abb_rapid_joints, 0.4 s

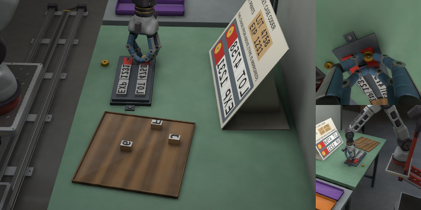R joints -30 30 112 -8 44 56, 733 221 42, -4 -13 -99, 94 -35 1, 18, tips 18 -17 146, 18 17 146, -18 6 142, -18 -6 142. Torso joints 355. Camera 857 -1201 927, -4 80 -60, 100 5 -1
MoveAbsJ [-29.8,30.0,112.0,-7.6,44.1,55.9], vmax, fine, tool0;
g_MoveTo 18.2;
Set_thumb [18.1,-16.9,146.4];
Set_index [18.4,17.3,146.1];
Set_middle [-18.4,5.6,142.1];
Set_ring [-18.4,-5.7,142.1];
Set_torso [355.0];

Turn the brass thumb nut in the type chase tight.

MoveAbsJ [-28.0,30.3,111.3,1.9,46.0,99.2], vmax, fine, tool0;
g_MoveTo 3.6;
Set_thumb [18.2,-1.0,139.6];
Set_index [18.4,-4.8,136.2];
Set_middle [-18.4,-4.3,137.0];
Set_ring [-18.4,3.9,137.1];
